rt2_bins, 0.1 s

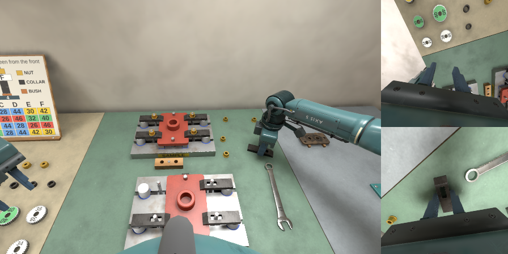R 538 -288 875, 0 0 -100, -92 40 0, 28. L 318 356 1032, 0 0 -100, 86 -52 0, 41. Base. Camera 112 -4 1406, 72 -4 -69, -5 -100 0

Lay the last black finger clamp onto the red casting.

0 128 128 137 128 128 128 221 128 128 128 128 128 128 161 128 128 128
